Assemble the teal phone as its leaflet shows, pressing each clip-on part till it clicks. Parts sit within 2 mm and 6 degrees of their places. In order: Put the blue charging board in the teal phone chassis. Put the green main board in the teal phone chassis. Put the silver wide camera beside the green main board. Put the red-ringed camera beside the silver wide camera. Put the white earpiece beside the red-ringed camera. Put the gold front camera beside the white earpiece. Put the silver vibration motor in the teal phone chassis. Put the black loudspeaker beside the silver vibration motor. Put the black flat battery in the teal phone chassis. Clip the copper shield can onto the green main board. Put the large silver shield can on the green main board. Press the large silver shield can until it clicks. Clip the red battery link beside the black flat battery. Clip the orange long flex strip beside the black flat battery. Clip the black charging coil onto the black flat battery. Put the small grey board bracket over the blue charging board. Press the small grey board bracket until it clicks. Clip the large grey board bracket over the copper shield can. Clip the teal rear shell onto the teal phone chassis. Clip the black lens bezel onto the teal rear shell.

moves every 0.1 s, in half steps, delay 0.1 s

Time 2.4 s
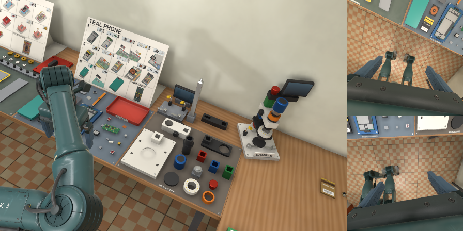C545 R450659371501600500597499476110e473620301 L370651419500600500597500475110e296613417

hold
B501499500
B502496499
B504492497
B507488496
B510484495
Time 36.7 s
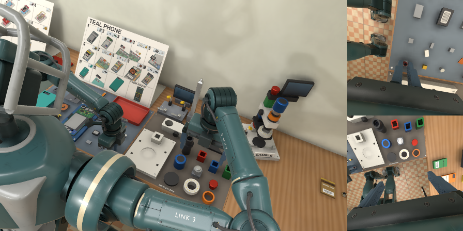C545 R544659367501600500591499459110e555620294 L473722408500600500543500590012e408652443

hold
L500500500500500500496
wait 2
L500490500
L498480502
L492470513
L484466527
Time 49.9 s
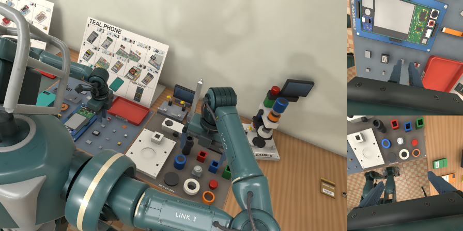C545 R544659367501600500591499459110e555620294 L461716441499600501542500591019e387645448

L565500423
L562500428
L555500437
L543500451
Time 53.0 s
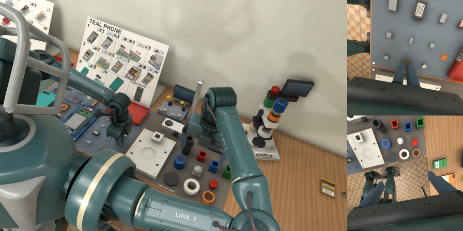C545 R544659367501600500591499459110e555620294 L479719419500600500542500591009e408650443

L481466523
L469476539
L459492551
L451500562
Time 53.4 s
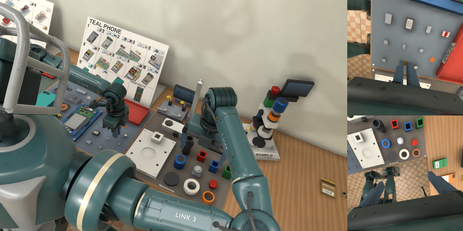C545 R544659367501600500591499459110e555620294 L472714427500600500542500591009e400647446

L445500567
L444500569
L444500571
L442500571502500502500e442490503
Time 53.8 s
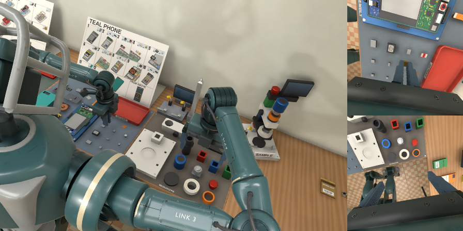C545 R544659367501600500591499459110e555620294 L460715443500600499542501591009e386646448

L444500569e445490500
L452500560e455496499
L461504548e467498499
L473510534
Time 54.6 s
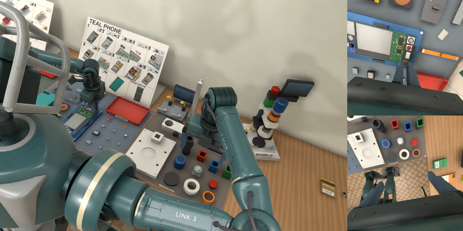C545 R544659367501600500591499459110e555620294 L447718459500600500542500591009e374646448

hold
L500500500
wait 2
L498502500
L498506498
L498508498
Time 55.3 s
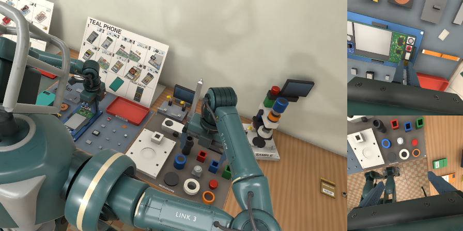C545 R544659367501600500591499459110e555620294 L447719459500600500542500591009e374647447

L500506500
L502504502
L504504501
L504502501
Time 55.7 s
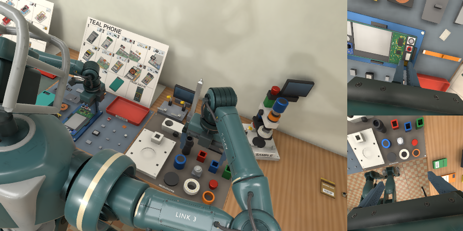C545 R544659367501600500591499459110e555620294 L447720459500600500542500591009e375647448

hold
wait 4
L500502500500500500506
hold
hold
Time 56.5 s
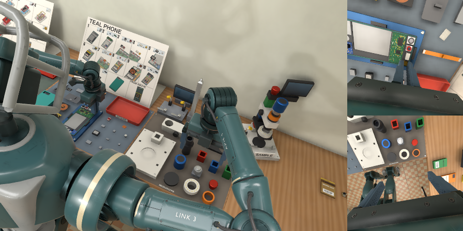C545 R544659367501600500591499459110e555620294 L447720459499600500542501591015e375647448

hold
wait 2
L500490500
L502480500
L513478490
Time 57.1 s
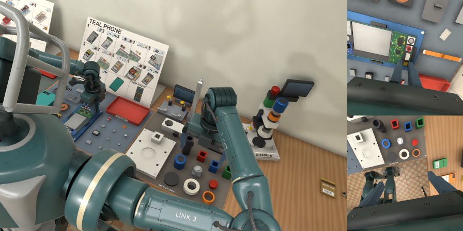C545 R544659367501600500591499459110e555620294 L447719459499600500542500591015e375646448

L525484480500500500505
L544490467
L558496457
L571500447
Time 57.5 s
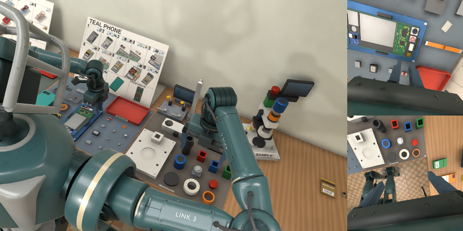C545 R544659367501600500591499459110e555620294 L455716453500600500542500591020e383646448

L576500440
L580500437
L580500439
L567502447
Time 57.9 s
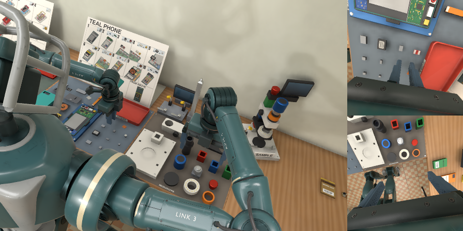C545 R544659367501600500591499459110e555620294 L472716440499600500542500591020e400647446

L554502457
L538506470
L523510480
L511508492
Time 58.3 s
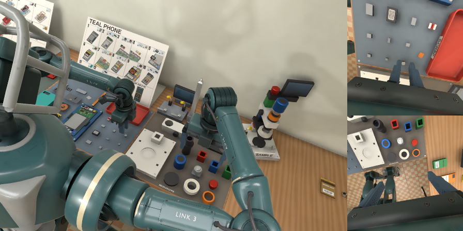C545 R544659367501600500591499459110e555620294 L482717432499600500542500591020e410649443

hold
hold
hold
hold
L500512498
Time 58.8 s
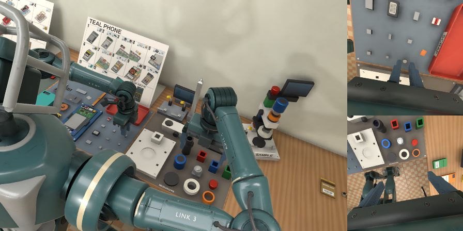C545 R544659367501600500591499459110e555620294 L483717431499600500542500591020e410649442

L500522498
L500522500
L500516502
L500510500
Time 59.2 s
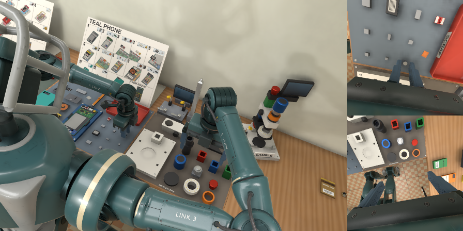C545 R544659367501600500591499459110e555620294 L483721431499600500542500591020e410651442

L500506500
hold
hold
hold
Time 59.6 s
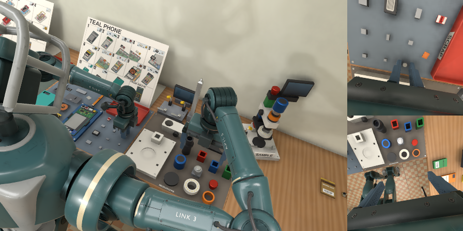C545 R544659367501600500591499459110e555620294 L483722431499600500542500591020e410652442

hold
hold
L500500500500500500488
hold
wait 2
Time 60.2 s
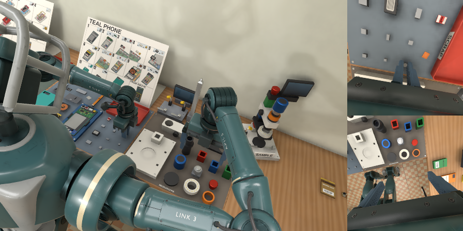C545 R544659367501600500591499459110e555620294 L483722431499600500542500591009e410652442

hold
L500500500500500500497
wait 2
L500490500
L496480501
L484468500
L467464499
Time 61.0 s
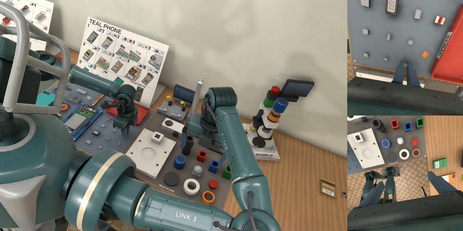C545 R544659367501600500591499459110e555620294 L482719431500600500542500591009e408649443

L445476500
L425492501e432486518
L409500502e414484519
L401502501
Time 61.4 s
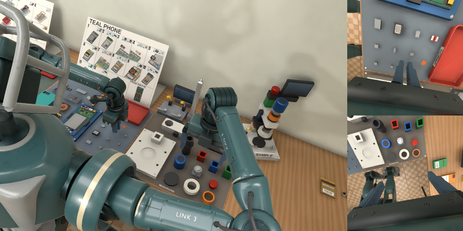C545 R544659367501600500591499459110e555620294 L469715431500600500542500591009e394645447

L397502499
L397498501
L395500500
L399500501
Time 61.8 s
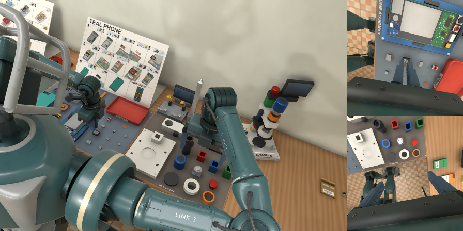C545 R544659367501600500591499459110e555620294 L446715431500600500542500591009e371644447

L413500501
L431502500
L452510501
L468518501
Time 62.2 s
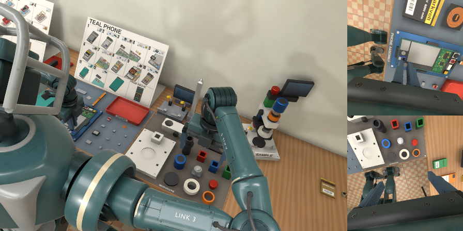C545 R544659367501600500591500459110e555620294 L428716432500600500542500591009e354645443

L486518500
L496514501
L500508500
hold
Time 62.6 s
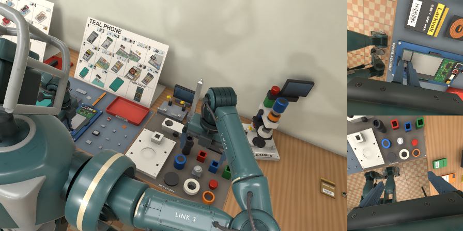C545 R544659367501600500591499459110e555620294 L425719432499600500542500591009e353646442

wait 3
L502502500
L502504500
L502506500
L500506500e502492502
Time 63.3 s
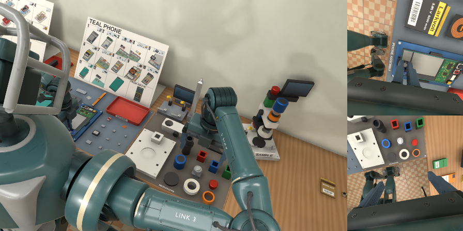C545 R544659367501600500591499459110e555620294 L425720431499600500542500591009e353646442

L498504502e500494500
L496504503
hold
hold
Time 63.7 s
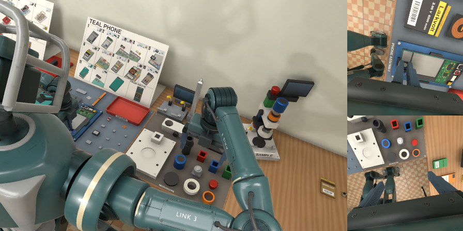C545 R544659367501600500591499459110e555620294 L425720432500600500542500591009e353645442

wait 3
L500502500
L500502500500500500505
hold
L500502498
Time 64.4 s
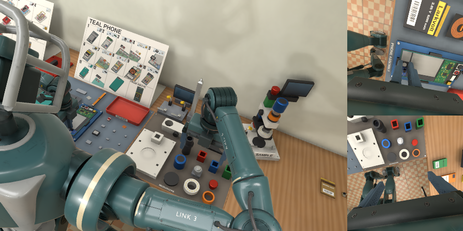C545 R544659367501600500591499459110e555620294 L425720432500600500543500591014e353645442

hold
hold
L500492498
L502482498
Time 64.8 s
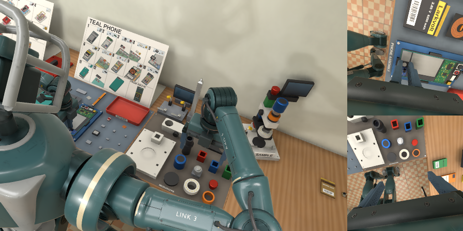C545 R544659367501600500591499459110e555620294 L425720432500600500543500590014e353645442

L518478499
L540480500500500500516
L567488500
L585496499
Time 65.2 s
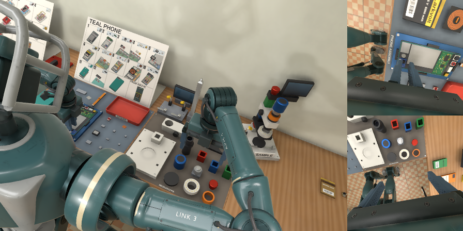C545 R544659367501600500591499459110e555620294 L434716432500600500543500591026e362644445

L587500497
L579502498
L557504500
L536506501
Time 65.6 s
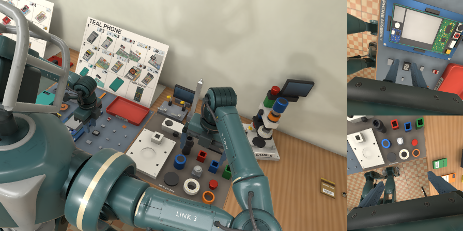C545 R544659367501600500591499459110e555620294 L451716431499600500542501591030e379646448

L518506499
hold
hold
hold
hold
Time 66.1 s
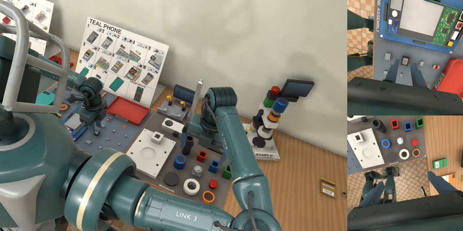C545 R544659367501600500591499459110e555620294 L453717431500600500543500591030e381647448

L500510500e502500500
L500520500e504504499
L500522500e502508500
L500518502
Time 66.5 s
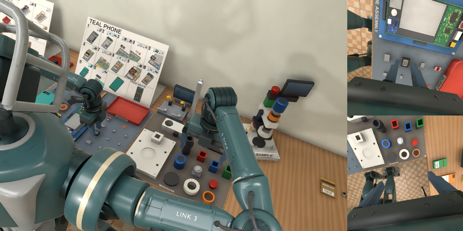C545 R544659367501600500591499459110e555620294 L453720431500600500543500590030e381647448

L500510502
L500504500
hold
hold
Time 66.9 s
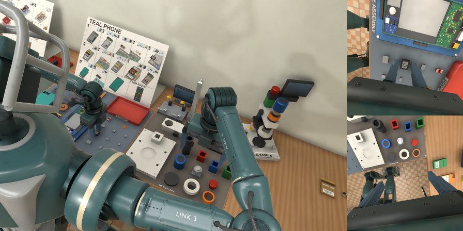C545 R544659367501600500591499459110e555620294 L453722431500600500543500590030e382648448

L500502500500500500486
hold
L500500500
hold
L500500500500500500494
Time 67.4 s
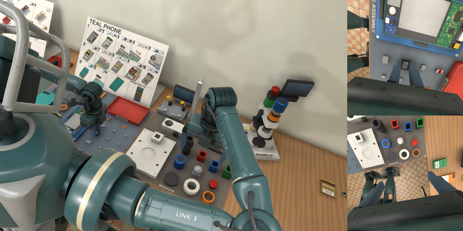C545 R544659367501600500591499459110e555620294 L453722431500600500543500590020e382648448

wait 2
L500490500
L498478500
L484468500
L468466503
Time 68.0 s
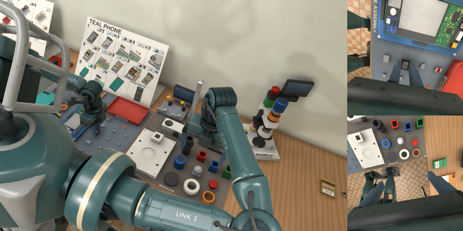C545 R544659367501600500591499459110e555620294 L452719431500600500543500590020e380646448

L448478504
L432490504
L418498506
L410500508
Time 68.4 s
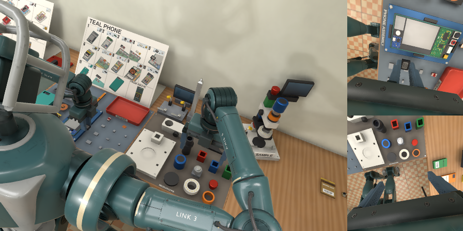C545 R544659367501600500591499459110e555620294 L440714432500600500543500590020e364644446

L418502506
L434502504
L454510503e457494482
L472518502
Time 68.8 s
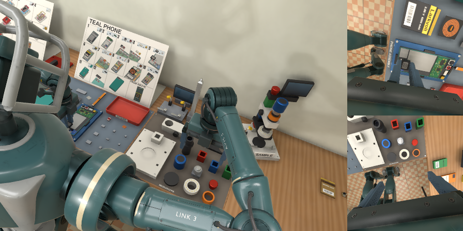C545 R544659367501600500591500459110e555620294 L423715433500600500542500591020e349643441

L486518502
L496514501
L500508500
hold
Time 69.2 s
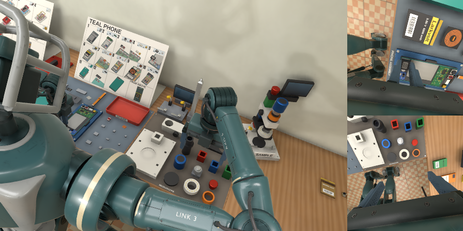C545 R544659367501600500591499459110e555620294 L420718434500600500543501590020e348644440

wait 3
L502502502
L502506502
L502506500
L500504500
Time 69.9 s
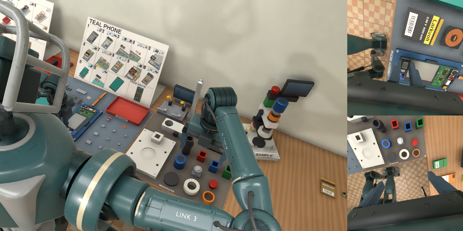C545 R544659367501600500591499459110e555620294 L421719434500600500543501590020e348645440

L498502500
L496502499
L496502499
hold
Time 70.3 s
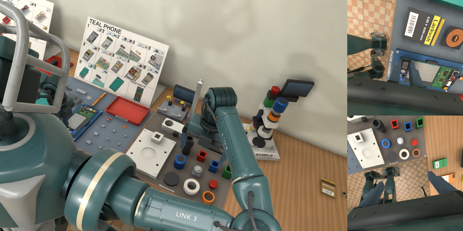C545 R544659367501600500591499459110e555620294 L420720434500600500543500591020e348645440

hold
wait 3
L500502500500500500510
L500502500500500500506
L500500500
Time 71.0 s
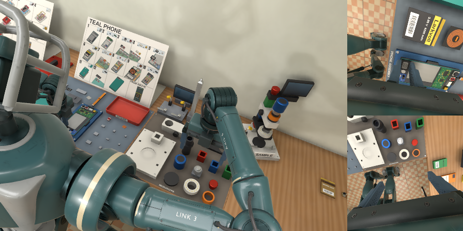C545 R544659367501600500591499459110e555620294 L420720434500600500542500591026e348645440

hold
hold
hold
hold
L500490502
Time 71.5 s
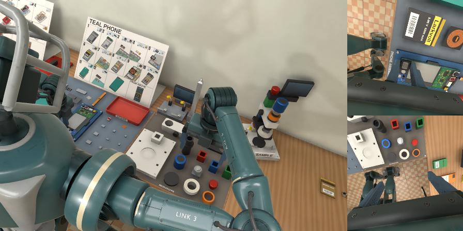C545 R544659367501600500591499459110e555620294 L420720434500600500542500591026e348645440

L500480502500502500500
L494480503500512500500
L489486506500526500539
L484492513500544500500
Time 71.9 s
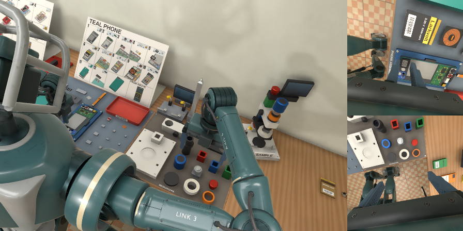C545 R544659367501600500591499459110e555620294 L419716434500600500549500587027e346643439

L478496517500558500500
L471500521500572500500
L467500521500580500500
L467500521500584500500e473492484
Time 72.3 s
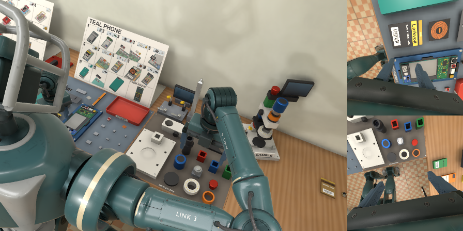C545 R544659367501600500591499459110e555620294 L414716438500600500583500555063e340643436

L469500521500584500500e473492484
L469500523500584500500e475496484
L467500521500582502500e477498481
L472500518502570500500e481498485
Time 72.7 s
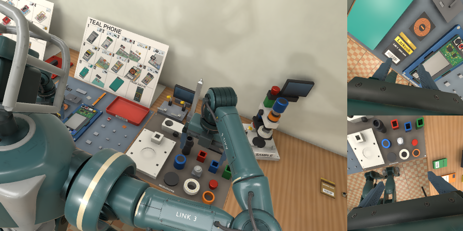C545 R544659367501600500591499459110e555620294 L407716443500600499600500495065e334641432

L478502515500558500500e482498489
L485504510500542500500e489500494
L491508507500526500500e493502497
hold
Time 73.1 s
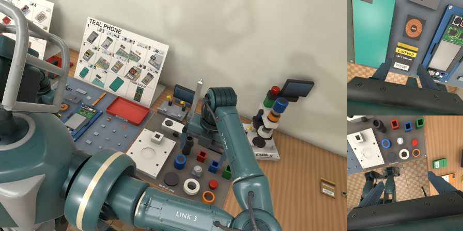C545 R544659367501600500591499459110e555620294 L403716446500600499590500457065e332641430

L498502500
L500500500500500502500
L500500500
L500500500500500500500
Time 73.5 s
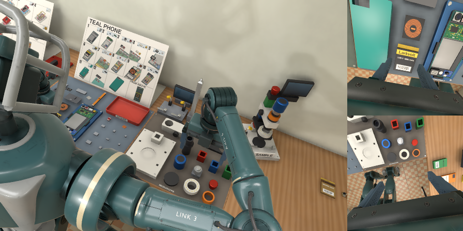C545 R544659367501600500591499459110e555620294 L402717446499600500589500454065e332641430

hold
hold
L500510498
L500520498
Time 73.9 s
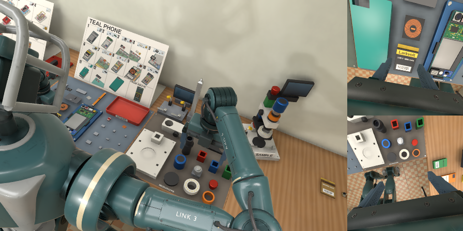C545 R544659367501600500591499459110e555620294 L402717446500600500589500454065e332642430

L500522500
L500516500
L500510500
L500506500
